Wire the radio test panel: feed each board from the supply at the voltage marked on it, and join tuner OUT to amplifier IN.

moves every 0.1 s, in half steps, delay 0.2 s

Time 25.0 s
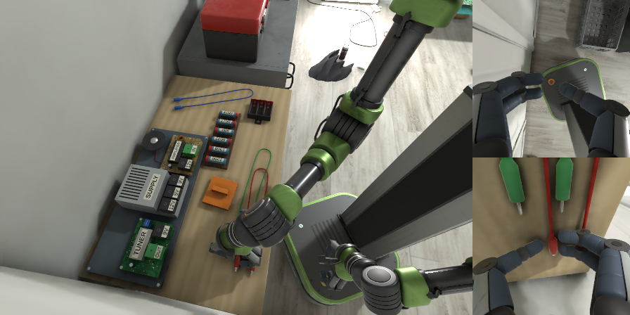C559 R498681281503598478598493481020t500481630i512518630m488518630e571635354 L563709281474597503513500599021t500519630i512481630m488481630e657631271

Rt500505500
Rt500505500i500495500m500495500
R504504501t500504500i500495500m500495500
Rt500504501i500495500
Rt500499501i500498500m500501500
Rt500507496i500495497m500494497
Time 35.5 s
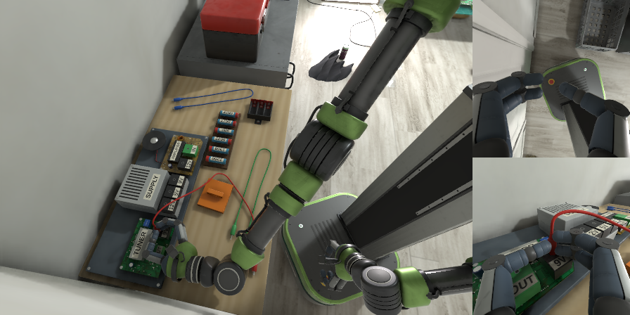C559 R444667299432509573573493568002t500491627i512510632m488511632e544614325 L563709280474597503513500599021t500519630i512481630m488481630e658631271

Rt500490503i500507499m500506499
R502498502t500489503i500509499m500508499
Rt500488504i500509501m500509500
Rt500495502i500504501m500504501
Rm500501500
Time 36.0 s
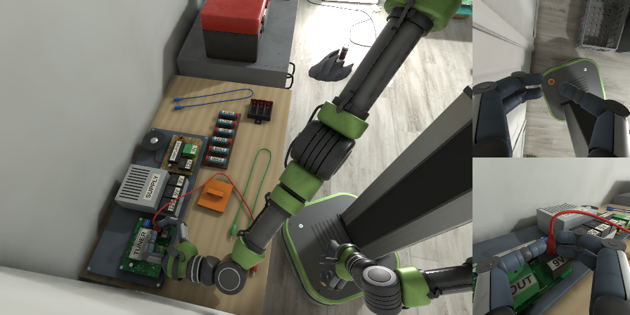C559 R445667299432509573573493568019t500481629i512517630m488517630e544613324 L563709281474597503513500599021t500519630i512481630m488481630e657631271

R502498502
R511496492t500501500
R522494482
R534484470
R545470465
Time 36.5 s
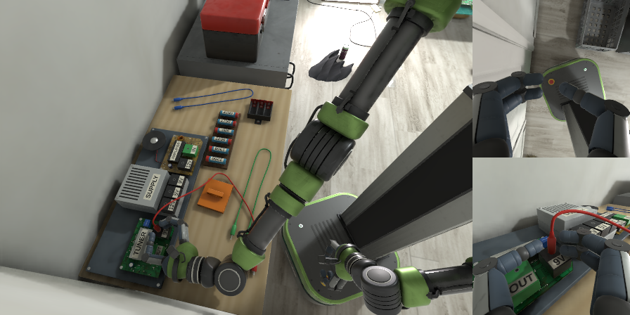C559 R446666298432509573573493568022t500480630i512519631m488519630e544613324 L563709281474597503513500599021t500519630i512481630m488481630e657631271

R556448459
R565432460496500501500
R552440472484498502500
R533462489470498503500
R519484505460502500500
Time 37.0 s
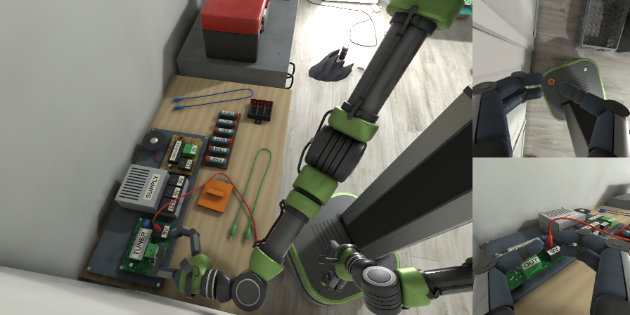C559 R456657290432510573572494569021t500480630i512519631m488519630e553619326 L563709280474597503513500599021t500519630i512481630m488481630e657631271

R516496512455506497500
R518504513456510493500
R522510513458514490500
R526514512460518488500
R528516510459520486500
